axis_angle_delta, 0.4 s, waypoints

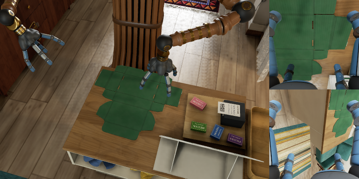R 564 -395 1045, 4 57 -82, 74 53 40, 195, tips 0 -110 179, 110 0 179, 0 110 179, -110 0 179. L 539 236 956, 0 -3 -100, -62 78 -2, 195, tips 0 110 179, 110 0 179, 0 -110 179, -110 0 179. Base. Camera 1537 283 2119, -61 -11 -78, -19 98 1

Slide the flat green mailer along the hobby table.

right position: 0.0 0.0 -3.5; thumb: 0.0 0.0 0.0; index: 0.0 0.0 0.0; middle: 0.0 0.0 0.0; ring: 0.0 0.0 0.0
left position: -0.1 0.0 -3.5; rotation: -0.04 0.98 -0.19 0.3
base: 0.0 0.0 0.0
